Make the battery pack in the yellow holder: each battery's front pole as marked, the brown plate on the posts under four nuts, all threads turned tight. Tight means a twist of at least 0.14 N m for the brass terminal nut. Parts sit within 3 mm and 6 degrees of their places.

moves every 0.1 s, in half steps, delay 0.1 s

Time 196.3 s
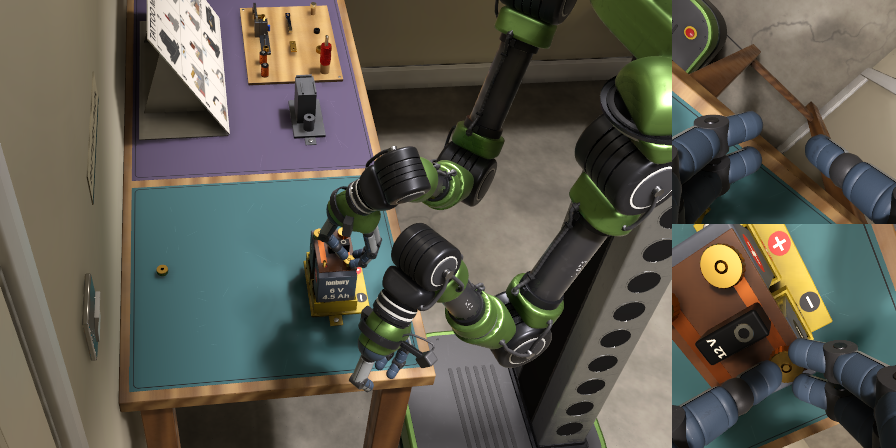C548 R525805509500600500596500473004t500490641i512511645m488512645e580802560 L535795442500600500433500426025t500521645i512479647m488480647e595808475

Rt500507498i500492497
R501500503500500500500
hold
hold
R502500501
R501498503500500500500
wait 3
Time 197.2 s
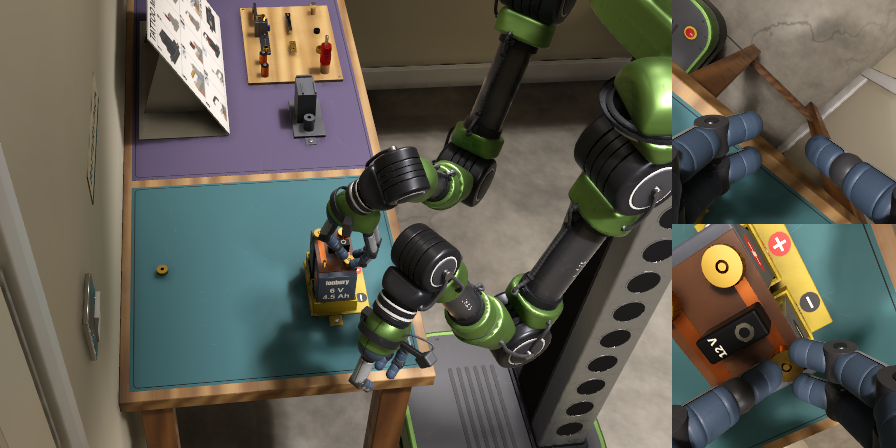C548 R525805509501600501596500473004t500490642i512511645m488512645e580802560 L535795442500600500433500426025t500521645i512479647m488480647e595808475

hold
Rt500504498i500494497m500493497
Rt500497501i500500499m500500499
Rt500490503i500507501m500507501
Rt500488504i500509502m500509502
Rt500488504
R503500502t500495501
R503494502498500503500t500499500
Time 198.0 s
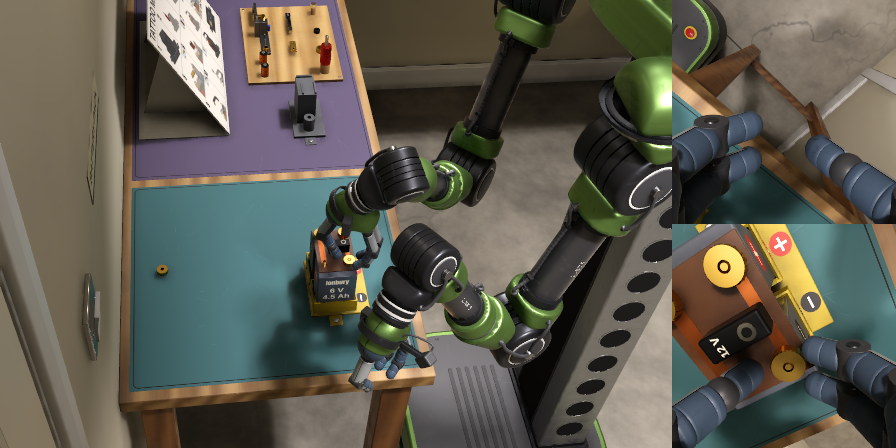C548 R525805509501600500596500473024t500478646i512519647m488520647e580802560 L535795442500600500433500426025t500521645i512479647m488480647e595808475

R503486502497500505500
R484468504496496507500t500498500i500503500m500503500
R454446508498490503500
R414452513500486500500
R378476519501484498500
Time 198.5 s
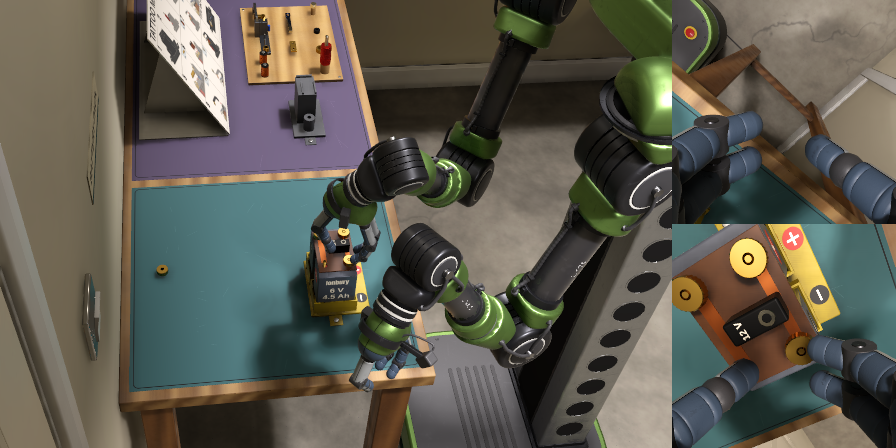C548 R519798509498600499597502477029t500476646i512523647m488523647e576800558 L535795442500600500433500426025t500521645i512479647m488480647e595808475

R354510524503482499500
R343536527502480501500
R342550526501478503500
R342558526499476502500
R342560526498476503500
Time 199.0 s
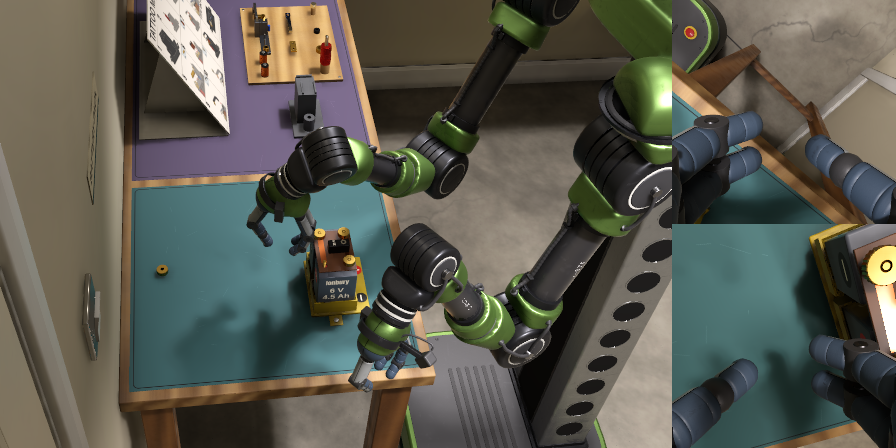C548 R492803513499600501599501489030t500476646i512523647m488523647e565795559 L535795442500600500433500426025t500521645i512479647m488480647e595808475

R342560526498476503500
R342562526497478505500
R342562526499478506500
R346564526499478506500
R352564525500478504500
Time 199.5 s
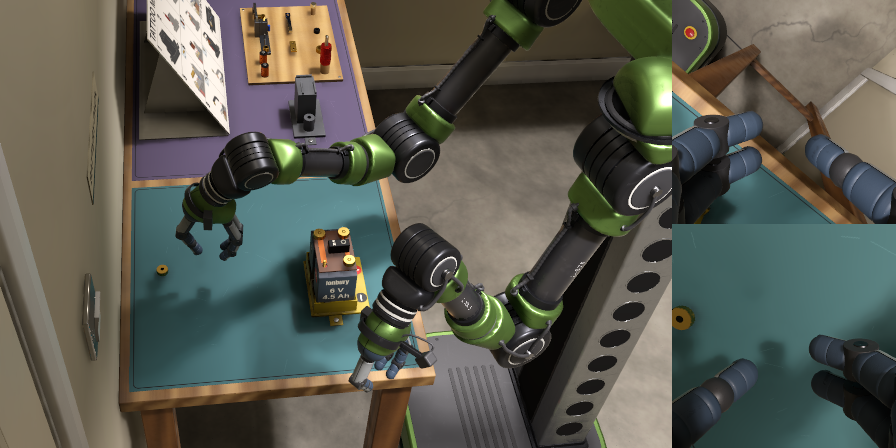C548 R461815517498600500600502504030t500476646i512523647m488523647e551788561 L535795442500600500433500426025t500521645i512479647m488480647e595808475

R376560523498480503500
R409552517498486503500
R447538511498490503500
hold
hold
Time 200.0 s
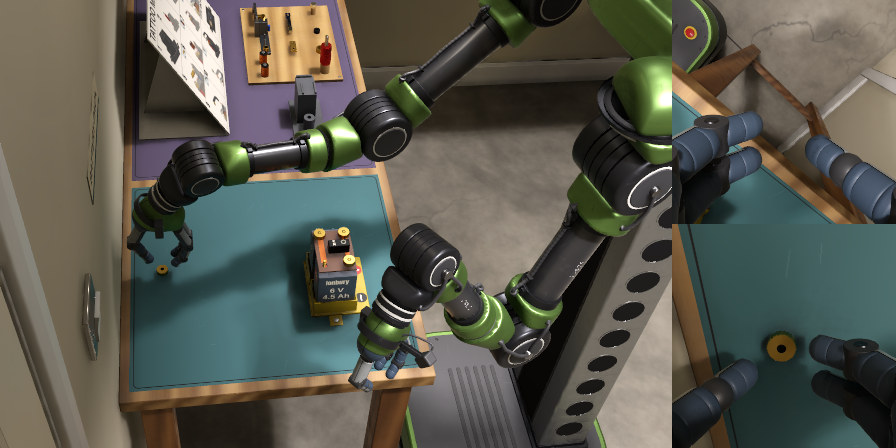C548 R440826521497600500599503515030t500476646i512523647m488523647e537775562 L535795442500600500433500426025t500521645i512479647m488480647e595808475

hold
hold
hold
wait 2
R502506501
R502516501
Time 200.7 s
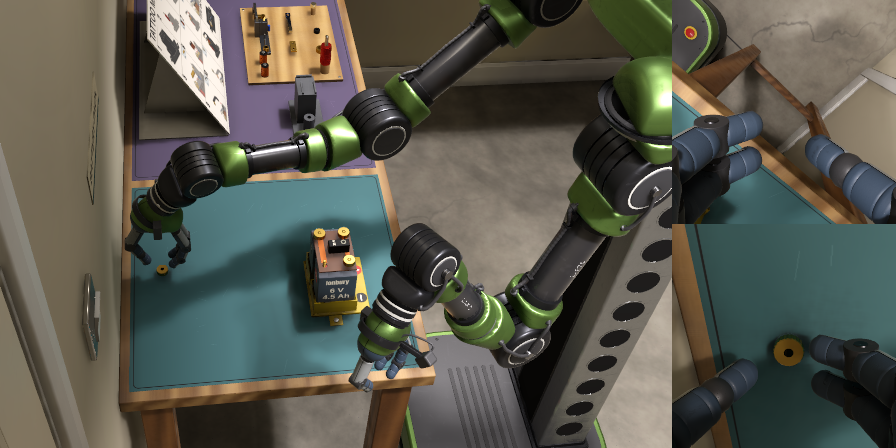C548 R439827521496600499599504516030t500476646i512523647m488523647e537775562 L535795442500600500433500426025t500521645i512479647m488480647e595808475

R502528501499500502500
R503536499
R502534501
R502526501
R502514501
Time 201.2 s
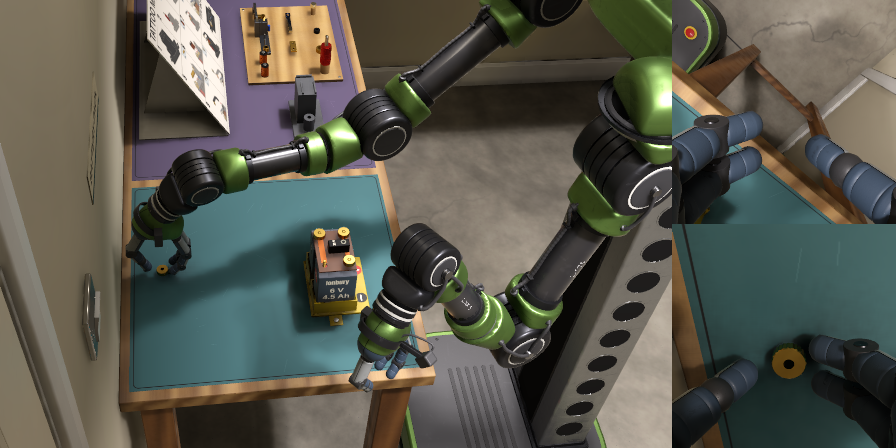C548 R439833520496600499599504516030t500476646i512523647m488523647e537775562 L535795442500600500433500426025t500521645i512479647m488480647e595808475

hold
R503502502
Rt500505500i500496500m500496500
Ri500495500m500495500
Rt500505500i500495500m500495500
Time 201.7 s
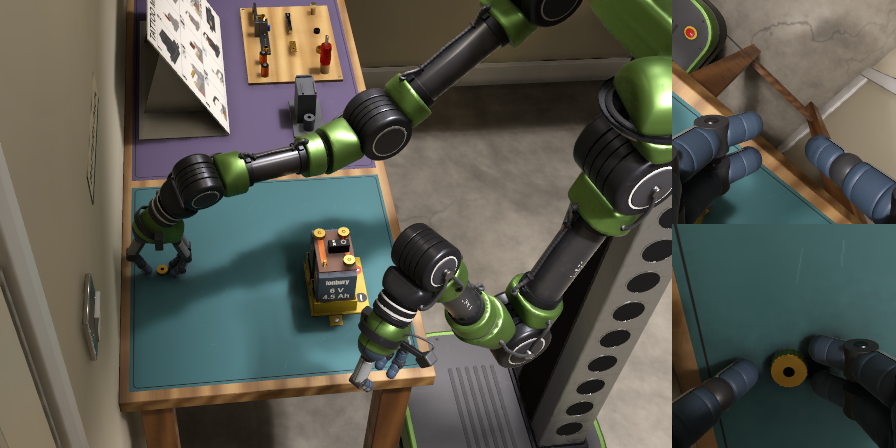C548 R439834520495600499599505516029t500477646i512522647m488523647e537775562 L535795442500600500433500426025t500521645i512479647m488480647e595808475

Rt500505500i500495500m500495500
Rt500504500i500495500m500495500
Rt500503499i500498499m500498499
Rt500506498i500496499m500496499
Rt500509496i500494498m500494498
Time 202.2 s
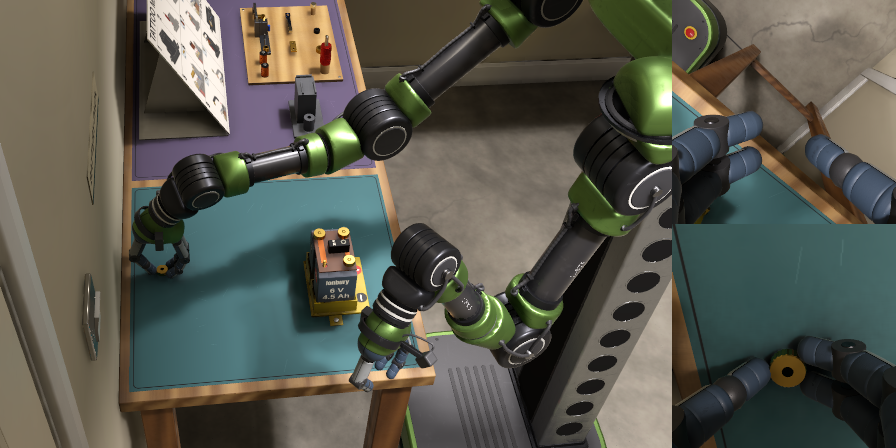C548 R439834520496600499599505516015t500484645i512516646m488516646e537775562 L535795442500600500433500426025t500521645i512479647m488480647e595808475

Rt500509497i500493498m500493498
Ri500493498
Rm500493498
Ri500493498
hold
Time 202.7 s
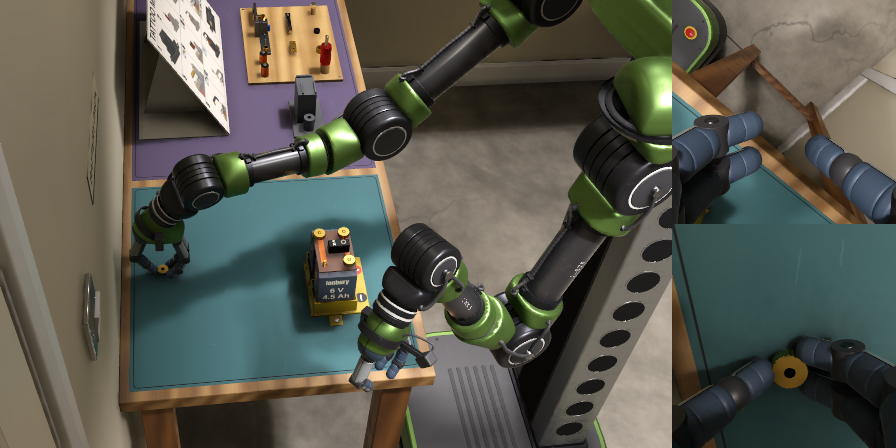C548 R439834520496600499599505516013t500486645i512516646m488516646e537775562 L535795442500600500433500426025t500521645i512479647m488480647e595808475

hold
R502498501 L501496503
R502492501e497486498 L501490503e498490499
R502480501e497476498 L501478503e498480499
R501466503e497462498 L502466501e500466500
R502452504e497450498 L503454502e500454500
R503440502e497442498 L503442502e497446498
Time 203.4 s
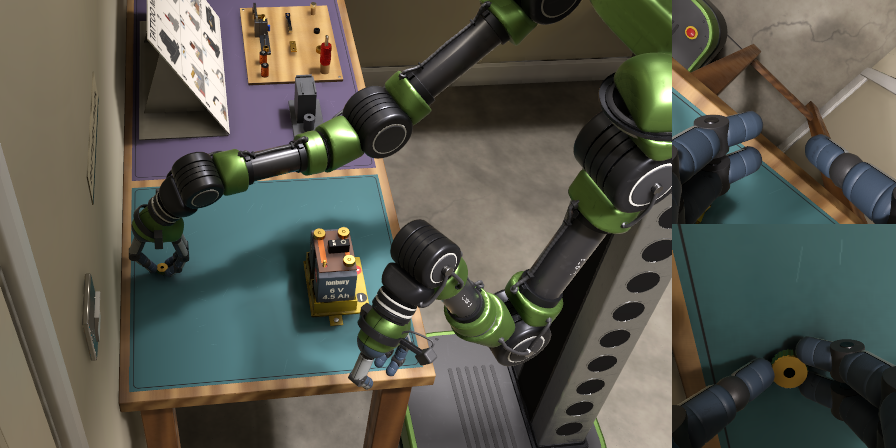C548 R439832520496600499599505516013t500486645i512515646m488516646e537773562 L535792442500600500433500426025t500521645i512479647m488480647e594806475

R503430502e497438498 L503432502e489440496
R503430502e497438498 L502432501e489440496
R502434501e497438498 L502436501e492440498
R501440503e497438498 L502440501e497442498
R501440503e497438498 L502440504e497442498
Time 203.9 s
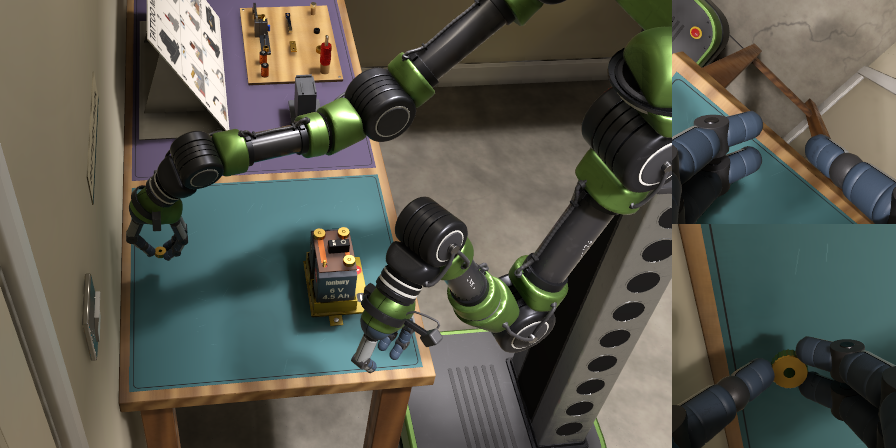C548 R439819520496600499599505516013t500486645i512515646m488516646e537762562 L535780442500600500433500426025t500521645i512479647m488480647e593794475

R502440504e497438498 L502440504e496442500
R503442502e497438498 L502442504e498442499
R503440502e497438498 L502440501e498442499
R503438502e497436498 L502440501e497442498
R503440502e497436498 L502442501e498442499
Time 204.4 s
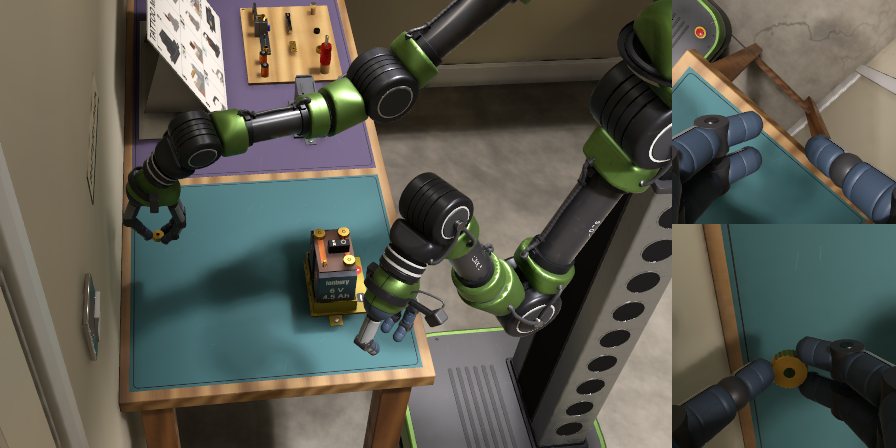C548 R439808520495600499599505516013t500486645i512515646m488516646e537751562 L535769442500600500433500426025t500521645i512479647m488480647e593783475

R503440502e497436498 L503440502e498442499
R503440502e497436498 L502440504e498442499
R501438503e497436498 L502440504e496440500
R501442503e497436498 L501442503e498442499
R501440503e497436498 L502442501e498442499
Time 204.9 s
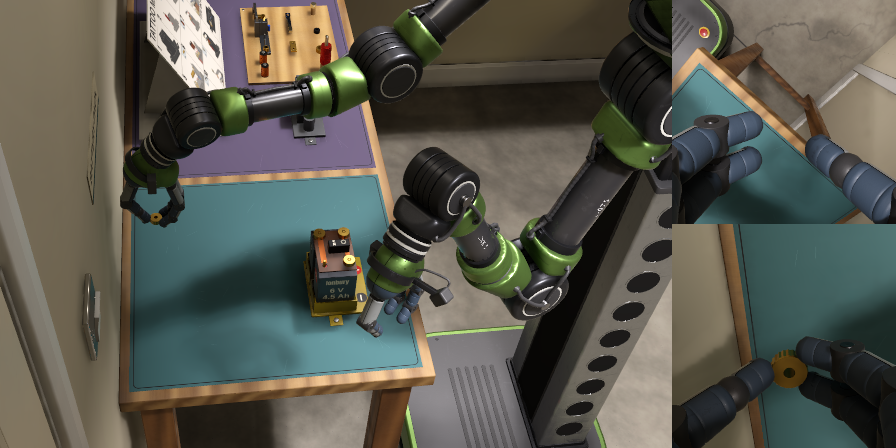C548 R439796520495600499599505516013t500486645i512515646m488516646e537740562 L535757442500600500433500426025t500521645i512479647m488480647e593772475

R503442502e497438498 L502442501e498442499
R503442502e497438498 L503442502e498442499
R503444502e497438498 L503444502e500442500
R503442502e497438498 L502442504e498442499
R503442502e497438498 L502442504e498442499
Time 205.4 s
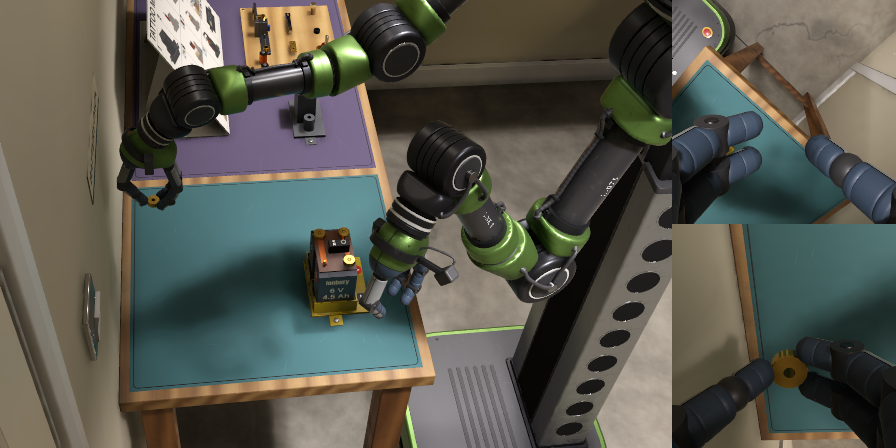C548 R439785520495600499599505516013t500486645i512515646m488516646e537728562 L535746442500600500433500426025t500521645i512479647m488480647e593760475

R502444504e497438498 L502446504e500444500
R502452504e495438497 L502452501e507446504
R502464504e495446497 L502464501e509456505
R503476502e495462497 L503476502e505470503
hold
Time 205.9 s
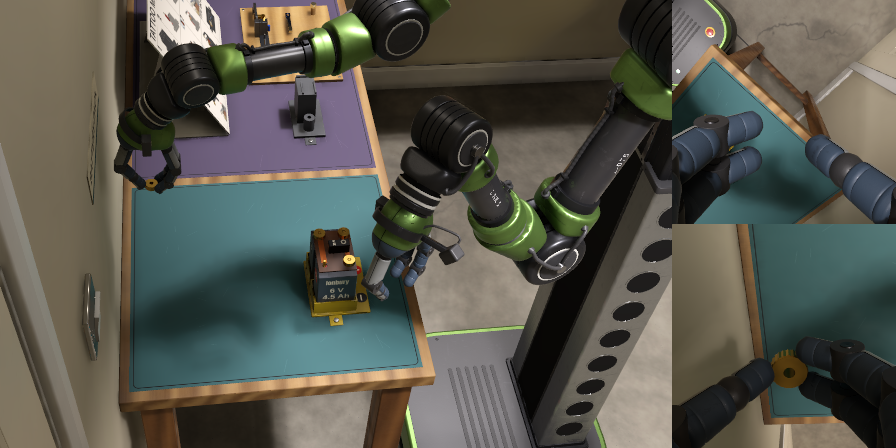C548 R439775520495600499599505516013t500486645i512515646m488516646e537717562 L535736442500600500433500426025t500521645i512479647m488480647e594750475

hold
L501496503
hold
hold
R502496504
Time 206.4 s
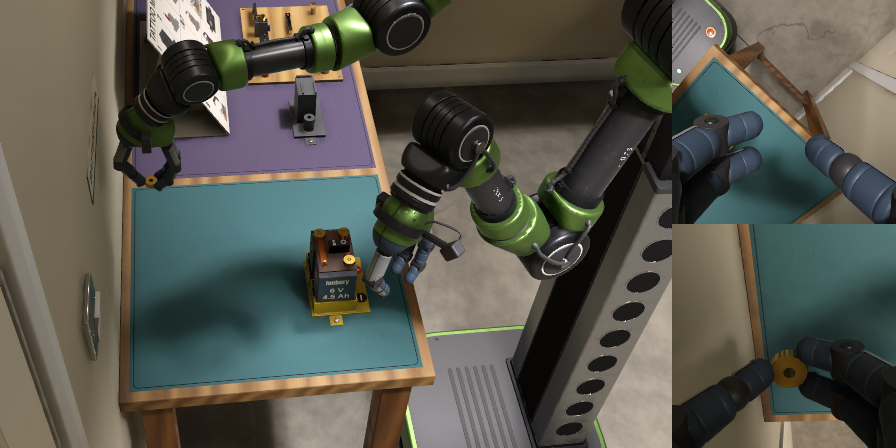C548 R439774520495600499599505516013t500486645i512515646m488516646e537715562 L535735442500600500433500426025t500521645i512479647m488480647e595748475

hold
R511500502
R524504498
R553514492501498498500t500506498
R586522487501496498500
R617532482501494498500
R638538478501492498500
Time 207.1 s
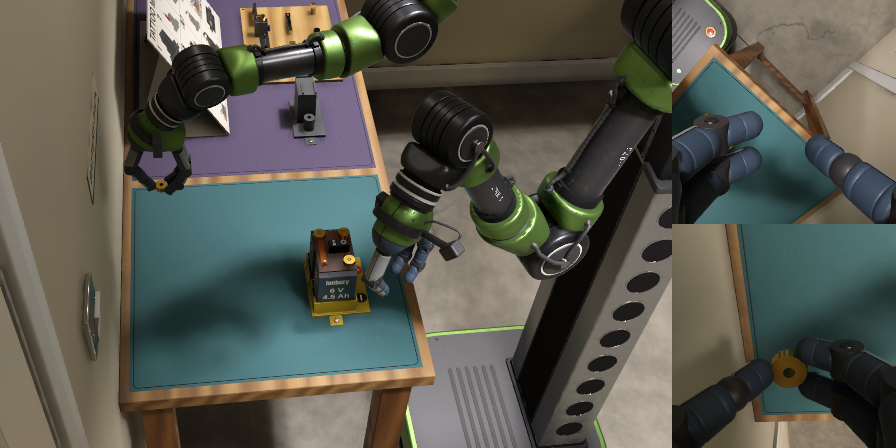C548 R446776519496600499598504517013t500485645i512515646m488515646e542721563 L535735442500600500433500426025t500521645i512479647m488480647e595748475

R647542477501492498500
R650544476501492498500
R652544477500492496500
R652544477500494496500
R652544477500494496500
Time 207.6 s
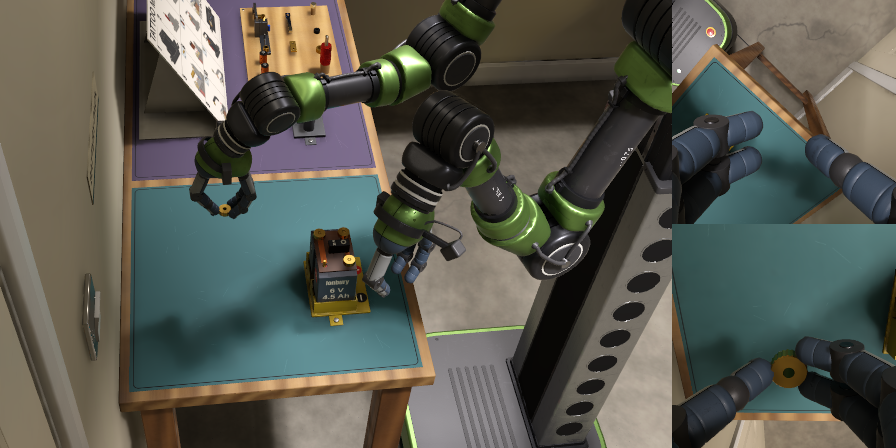C548 R476785514497600500597503523013t500485645i512515646m488515646e568740569 L535735442500600500433500426025t500521645i512479647m488480647e595748475

R653546475500492496500
R648544475
R640544477502492497500
R618538483
R589532487
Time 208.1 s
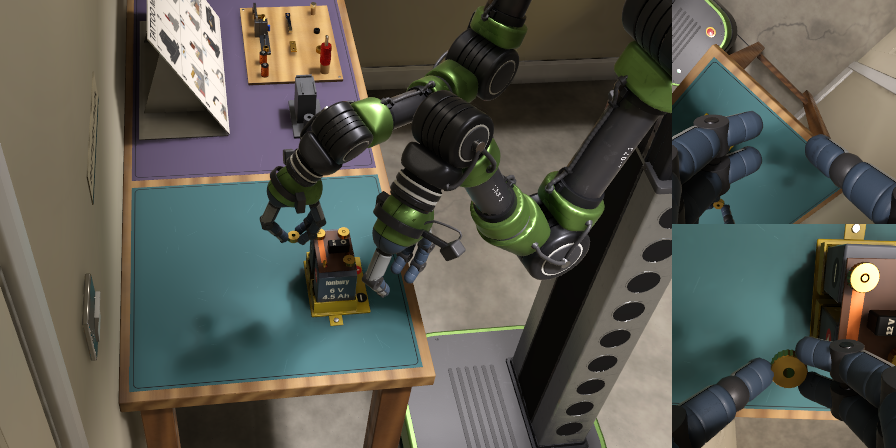C548 R503794509499600500596501527013t500485645i512515646m488515646e582747574 L535735442500600500433500426025t500521645i512479647m488480647e595748475

R555522493499496497500
R530512496
hold
hold
hold
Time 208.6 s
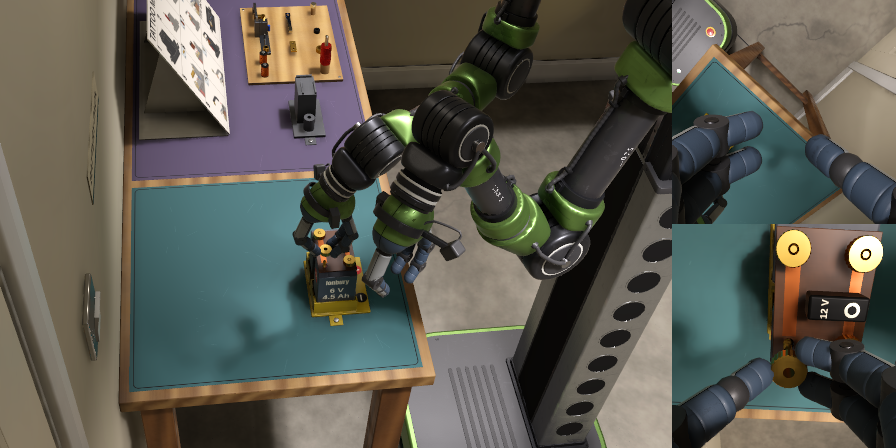C548 R514798507500600500596500529013t500485645i512515646m488515646e588749577 L535735442500600500433500426025t500521645i512479647m488480647e595748475

hold
hold
R501502503
R501508503499502502500
R501516503
R502520504
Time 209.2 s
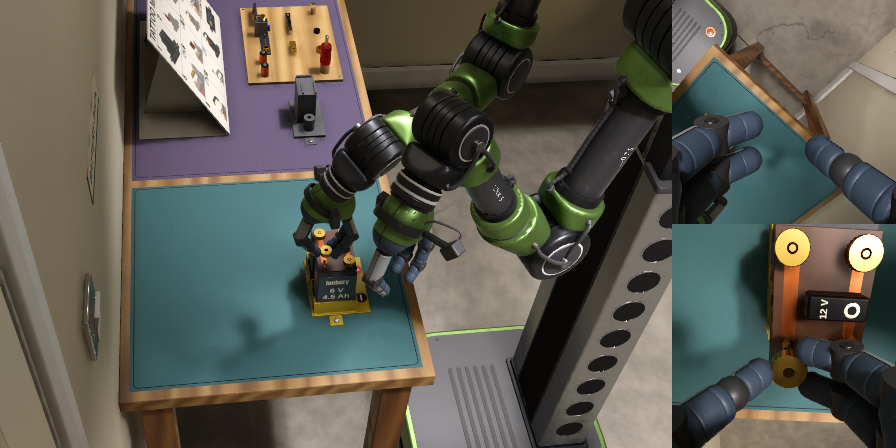C548 R514799507500600500596500529013t500485645i512515646m488515646e588749577 L535735442500600500433500426025t500521645i512479647m488480647e595748475

R502522504
R501522503
R502522501
R502520501
R502514501
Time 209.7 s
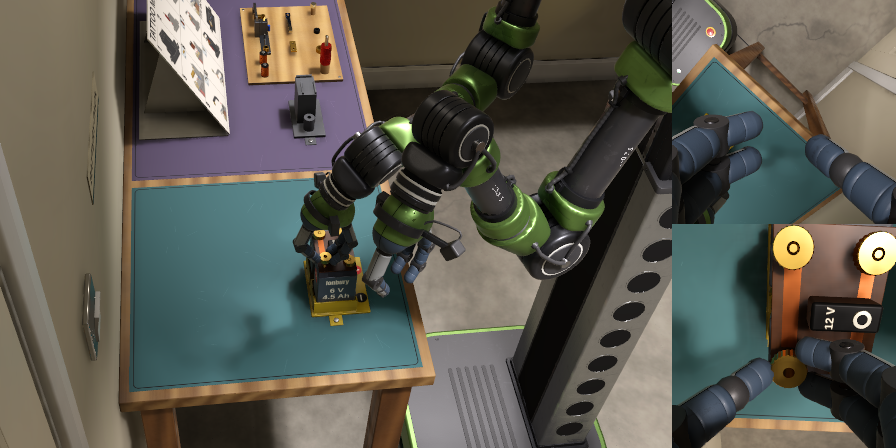C548 R514804507500600500596500528013t500485645i512515646m488515646e588749577 L535735442500600500433500426025t500521645i512479647m488480647e595748475

R502510501500506500500
R502506504500546500500
R504504505500590500500
R502500504500626500500
R501500505499644502500
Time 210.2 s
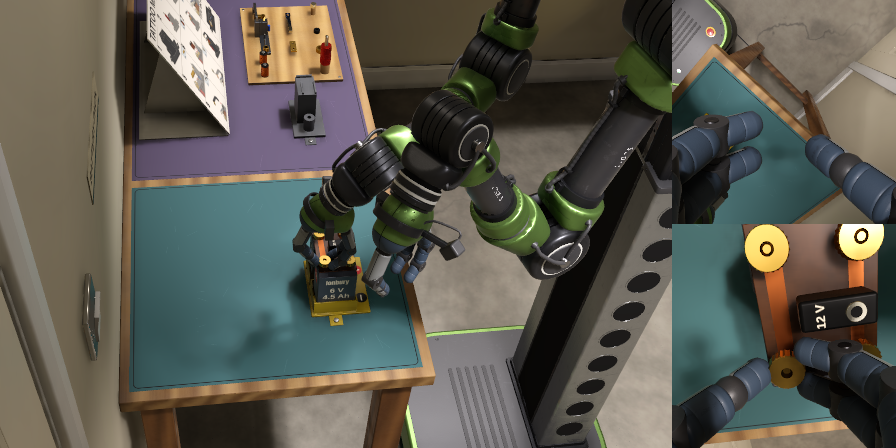C548 R515806507501600500600499492013t500484645i512514646m488514646e586748573 L535735442500600500433500426025t500521645i512479647m488480647e595748475

R502500504501652503500
R504500505501654503500
R504498505502652501500
R504498505503640499500
R503498506503602499500
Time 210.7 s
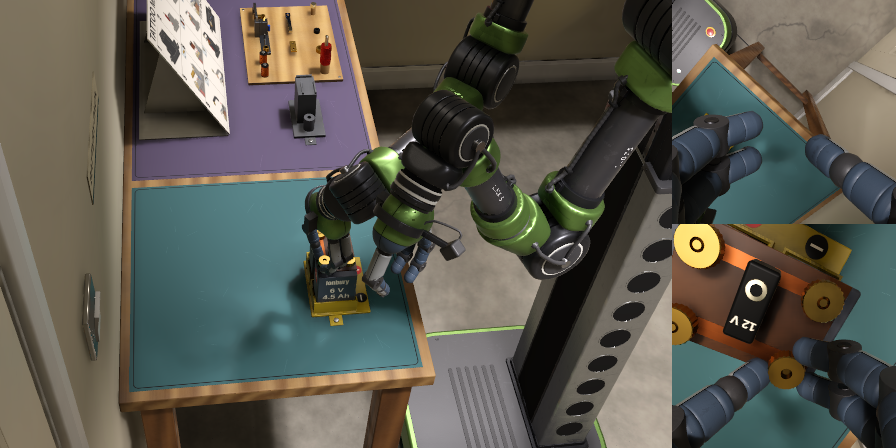C548 R515806507500600498546499411013t500484645i512514646m488514646e576741560 L535735442500600500433500426025t500521645i512479647m488480647e595748475

R503498506503560499500
hold
hold
R502498504
hold
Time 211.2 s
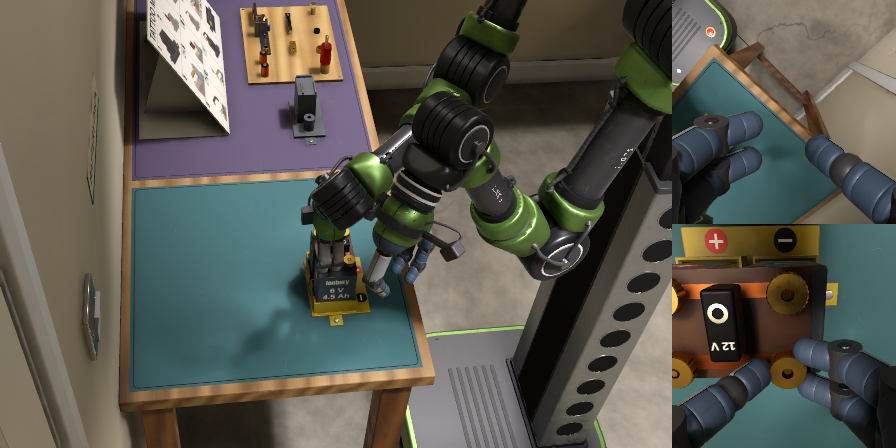C548 R515806508499600500522500402013t500485645i512514646m488515646e573738557 L535735441500600500433500426025t500521645i512479647m488480647e595748475

R502498504500492500500t500506498i500496498m500495498
R502500501500456500500t500502499i500499499m500498499
R500500500500414500500t500499500i500501500m500501500
R500498500500380500500t500498500i500502500m500502500
R500498500500360500500t500497500i500503500m500504500
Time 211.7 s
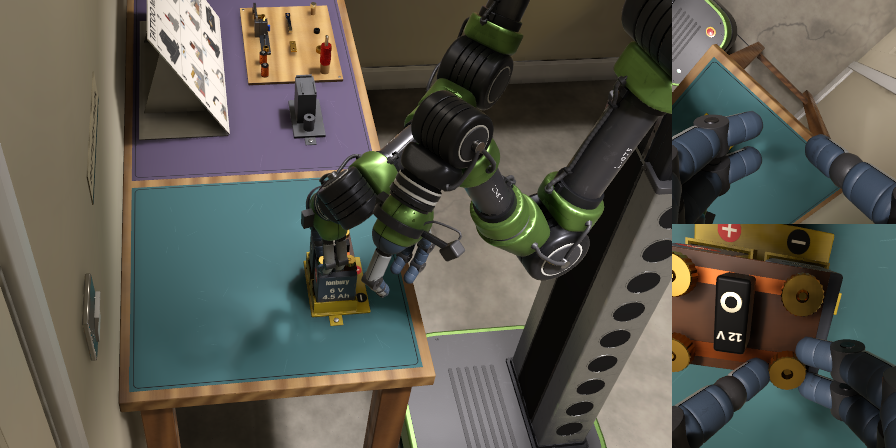C548 R515806507500600499554499416016t500483645i512516646m488516646e577741561 L535735442500600500433500426025t500521645i512479647m488480647e595748475

R500498500501352503500
R502498501501348503500i500501500m500502500
R502496501501348503500
R501496503500356504500i500498501m500497501
R499496502498400503500t500503499i500499500m500499500
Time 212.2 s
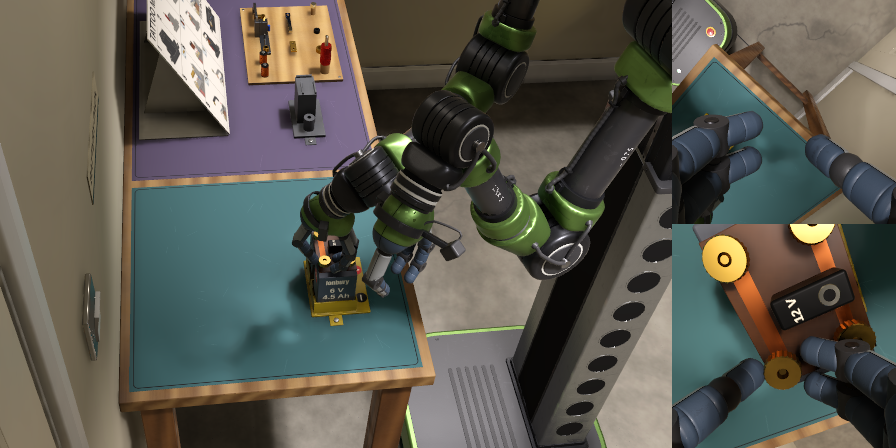C548 R515806507502600501600498492021t500480645i512518646m488519646e585747572 L535735442500600500433500426025t500521645i512479647m488480647e595748475

R499496502498454503500t500511496i500494498m500493498
R499498502499524502500t500519492i500487495m500487495
R501500503499578502500t500522490i500485494m500485494
R502498504500618500500t500518491i500488495m500488495
R504498505499640502500t500518492i500487495
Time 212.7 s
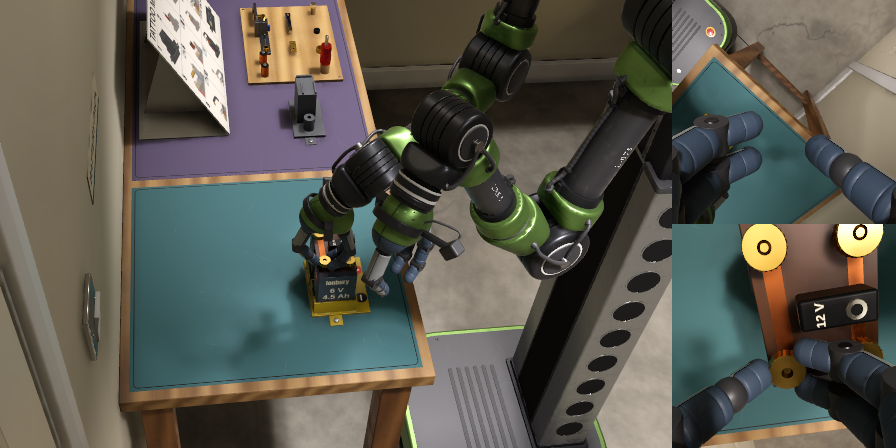C548 R514806507501600500600499500011t500485644i512514645m488513645e587748575 L535735442500600500433500426025t500521645i512479647m488480647e595748475

R504496505501650503500m500490496
R504496505502652501500t500517493i500488496
R504496505503648502500
R504496505503630502500t500513495i500491497m500493498
R502496504503558502500t500505498i500497499m500498499
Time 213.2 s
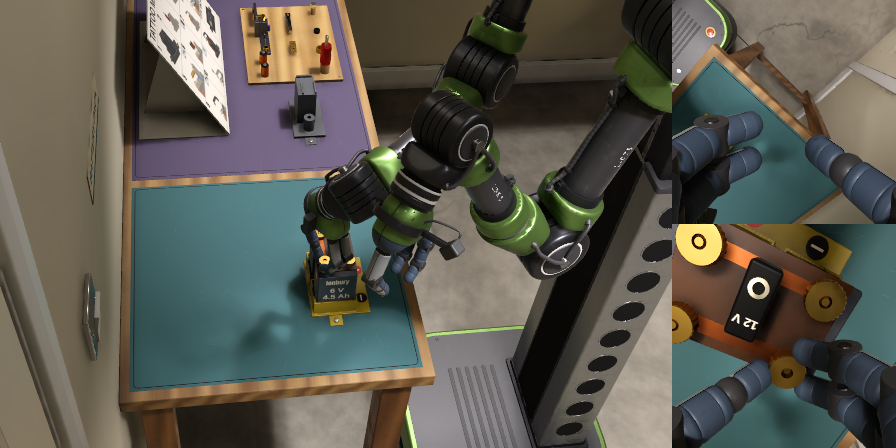C548 R515806507500600499549499413011t500485644i512514645m488513645e577741560 L535735442500600500433500426025t500521645i512479647m488480647e595748475

R502496504502478501500t500499500i500501500m500501500
R502498501502412501500t500499500i500502500m500501500
R502498501502376501500m500501500
R501498503502358501500
R502498501502350501500t500501499
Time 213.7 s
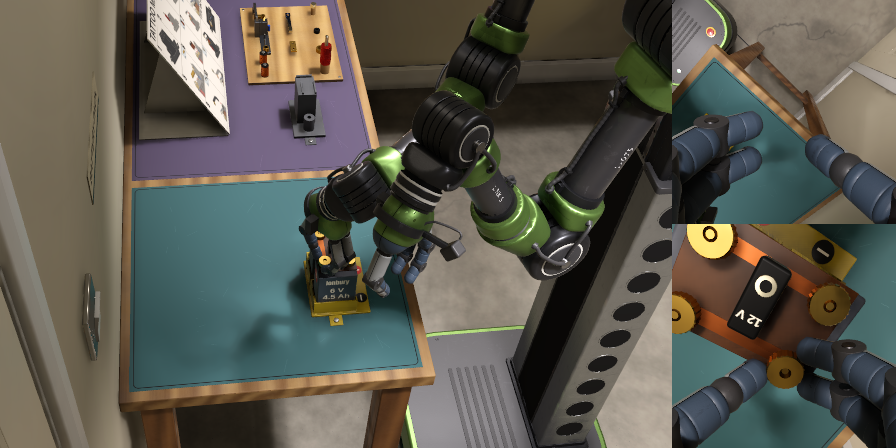C548 R515806507501600499577499436016t500482644i512516645m488515645e580743564 L535735442500600500433500426025t500521645i512479647m488480647e595748475

R502498501501348503500
R500496500500356504500t500498501i500499501m500500501
R499496502498400503500t500506498i500496499m500497499
R499496502498454503500t500516494i500489496m500490496
R501498503499524502500t500523489i500483493m500484493
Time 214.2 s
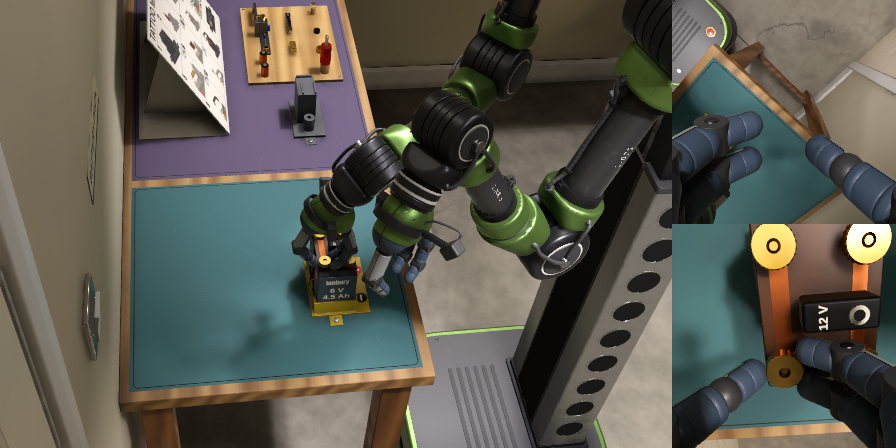C548 R515806507501600500598499521014t500483644i512515646m488514645e588748576 L535735442500600500433500426025t500521645i512479647m488480647e595748475

R502498504499578502500
R502498504500618500500t500519491m500484494
R502496504499640502500i500487495
R502496504501650503500t500518492i500488495m500485494
R502496504501652503500m500486494
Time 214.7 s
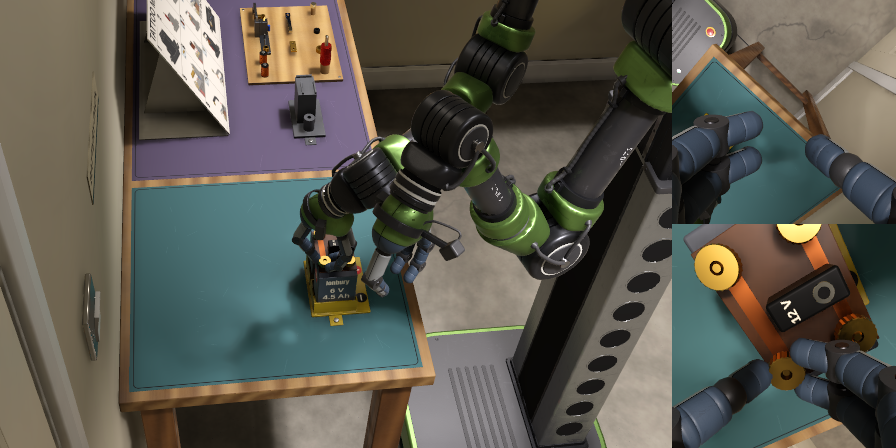C548 R515806507501600499593499463010t500485643i512512645m488513645e585747571 L535735442500600500433500426025t500521645i512479647m488480647e595748475

R502496504503648502500t500517493i500489496
R502496504503636502500m500487495
R502496504504598500500t500516493i500490496
hold
Rt500515494m500488495
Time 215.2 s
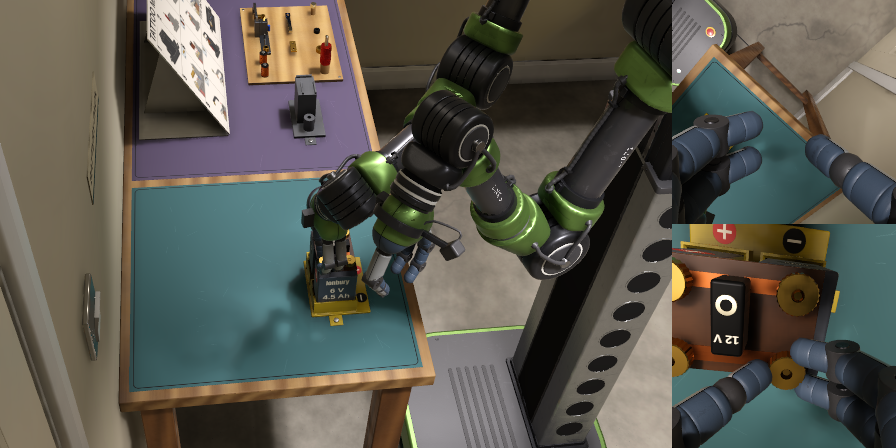C548 R515806507500600500529500404011t500485643i512512645m488513645e574739558 L535735442500600500433500426025t500521645i512479647m488480647e595748475

Ri500490496
hold
hold
R501498503500462500500t500511496i500493498m500491497
R499498502500420500500t500504499i500498499m500497499
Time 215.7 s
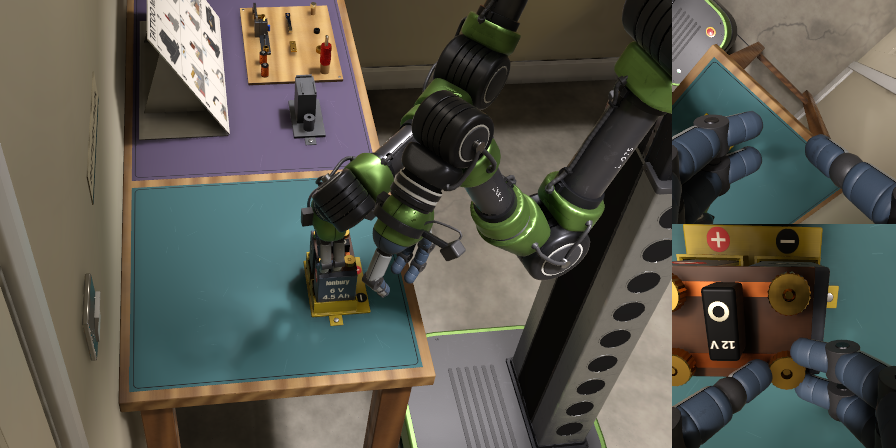C548 R515806507500600500526500404011t500485644i512513645m488513645e573738557 L535735442500600500433500426025t500521645i512479647m488480647e595748475

R500498500499384502500t500499500i500501500m500501500
R500498500499364502500t500498500i500501500m500502500
R502498501501354503500
R502498501501348503500
R501498503501348503500
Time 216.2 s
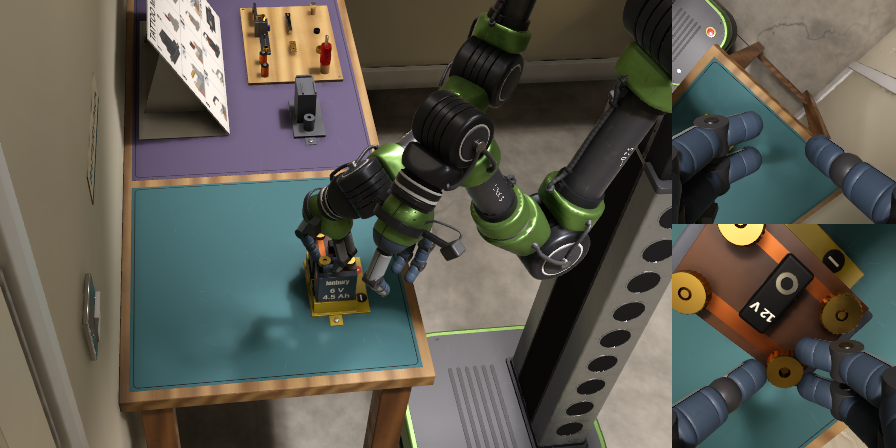C548 R515806507501600499588499453016t500481644i512515646m488515645e581744566 L535735442500600500433500426025t500521645i512479647m488480647e595748475

R501496503501356503500t500497501i500500501m500500501
R499496502500400504500t500506498i500495499m500496499
R499496502498454503500t500516494i500488496m500489496
R499498502498524503500t500523489i500482492m500483493
R501498503499578502500t500518492i500485493m500487495
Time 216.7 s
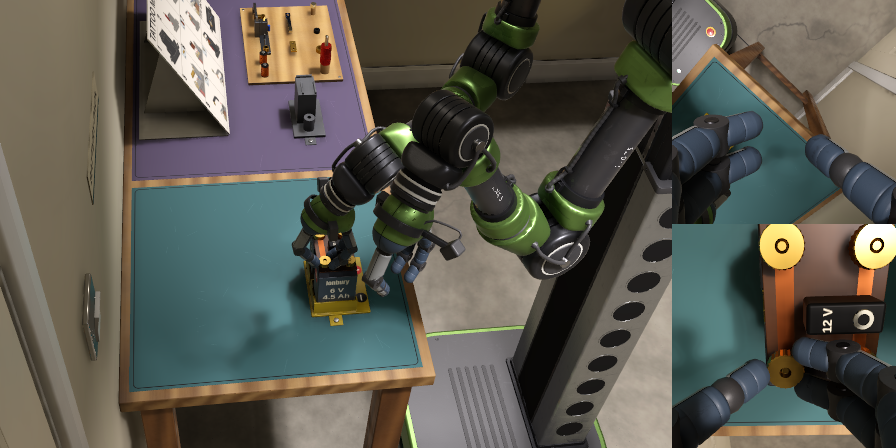C548 R515806507500600500598500519011t500484643i512513646m488512645e588749576 L535735442500600500433500426025t500521645i512479647m488480647e595748475

R501498503500618500500t500512496i500489496m500491497
R501496505500638500500t500511496m500493497
R501496505501648503500i500490497m500493498
R501496505501650503500t500513495i500489496m500492497
R501496505502646501500t500511496i500491496m500493497
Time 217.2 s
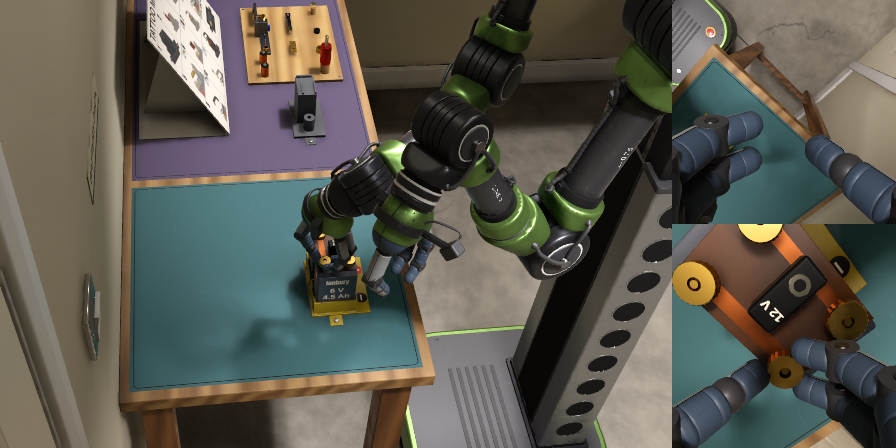C548 R515806507501600499583499444011t500484644i512513646m488512645e583745568 L535735442500600500433500426025t500521645i512479647m488480647e595748475

R501496505502626501500t500507498i500493498m500495499
R501496505503556502500t500502499i500498499m500498499
R501498503502476501500t500499500i500501500m500501500
R501498503502410501500t500498500i500502500m500502500
R501498503500372500500
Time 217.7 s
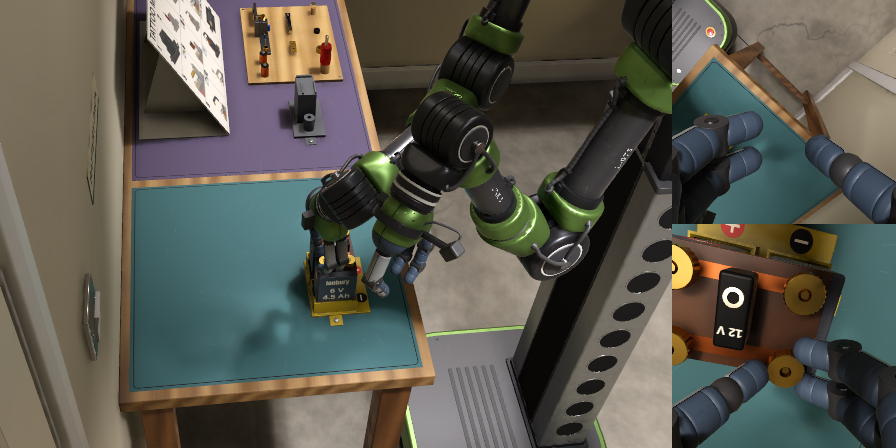C548 R515806507500600499549500413014t500482644i512515646m488513645e576740560 L535735441500600500433500426025t500521645i512479647m488480647e595748475

R501498503502356501500m500501500
R502498501501350503500
R502498501501348503500
R500496500498356503500t500497501m500502501
R499496502498398503500t500506498i500494498m500495499
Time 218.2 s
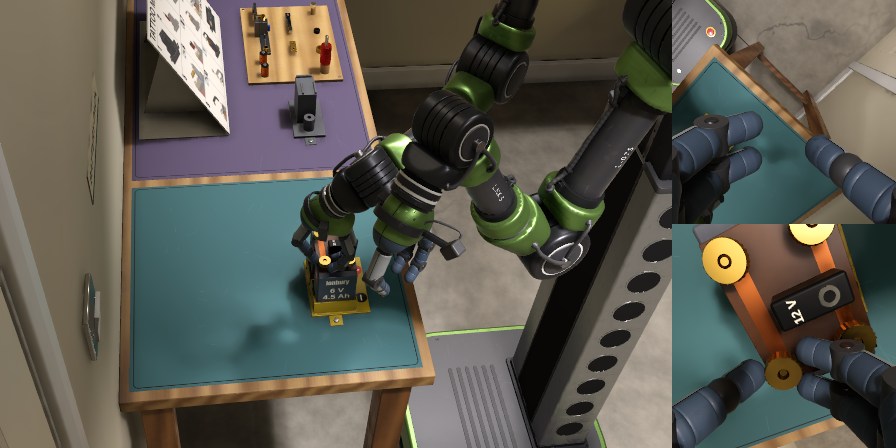C548 R515806507502600501600498502018t500480644i512516646m488515646e587748574 L535735442500600500433500426025t500521645i512479647m488480647e595748475

R499496502498454503500t500516494i500487495m500488496
R499498502499524502500t500523489i500482492m500483492
R501498503499578502500t500519491m500485493
R501496503499618502500t500514494i500488495m500488495
R501496503501638503500t500512496i500490497m500489496
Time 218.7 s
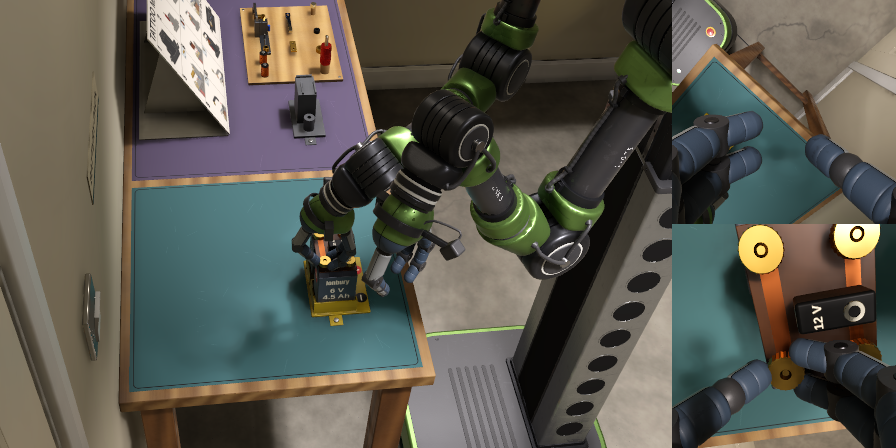C548 R515806507501600500600499500010t500484643i512512645m488512645e587748575 L535735442500600500433500426025t500521645i512479647m488480647e595748475

R501496503501648503500t500514495i500489496m500488495
R501496503502652501500t500516493i500487495m500486494
R500496504502648501500t500517493
R500496504502634501500t500516493i500488495m500487495
R500496504503596502500t500515494
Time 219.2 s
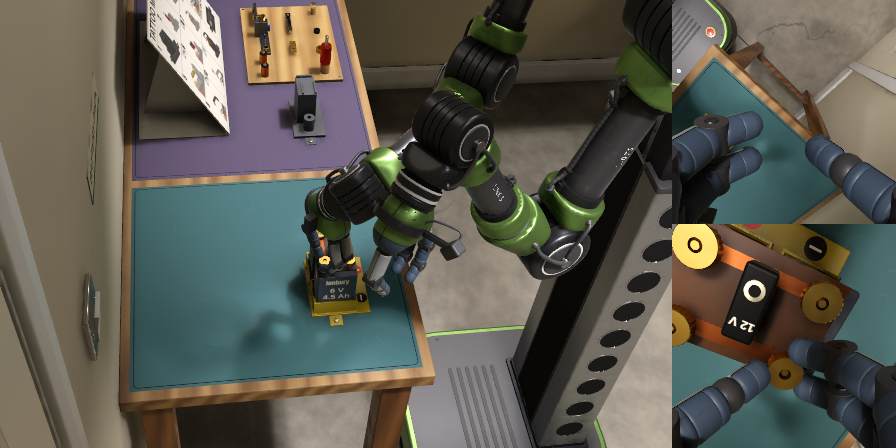C548 R515806507500600498548499412011t500484643i512511645m488512645e576741560 L535735442500600500433500426025t500521645i512479647m488480647e595748475

hold
hold
R500496504t500514495i500489496m500488496
Rt500513495m500488495 L502498504
Rm500488495
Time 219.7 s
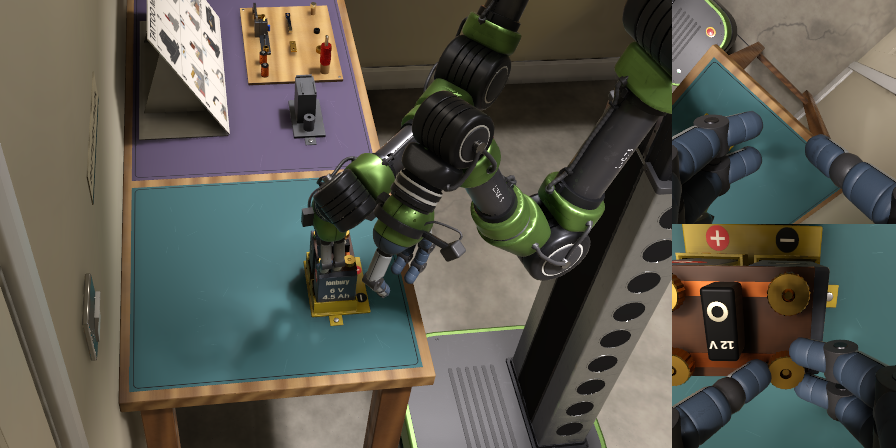C548 R515806507499600500526500403011t500484644i512512646m488513646e574738557 L535735441500600500433500426025t500521645i512479647m488480647e595748475

R501498503500494500500t500509497i500492497m500491497
R501498503500462500500t500503499i500497499m500497499
R499498502500422500500t500499500i500501500m500501500
R499498502500386500500t500498500i500502500m500502500
R499498502500364500500m500502500
